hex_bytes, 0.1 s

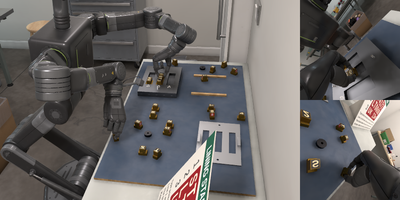R -160 754 936, -25 97 -8, 29 0 -96, 7, tips 15 30 125, 16 60 126, 6 44 65, -10 40 58, -21 40 52. L 18 740 1338, -5 99 -16, 98 2 -18, 7, tips 16 -31 124, 16 -61 125, 7 -45 63, -10 -43 56, -22 -42 51. Base. Camera 1670, -2 55 84, 100 5 0

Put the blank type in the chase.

7F58007D0800800800FFF80080080080080080080180D7F98008008007FB80C7F5800800800800800800FFF800800800800800800800800800800800800800800800800800800
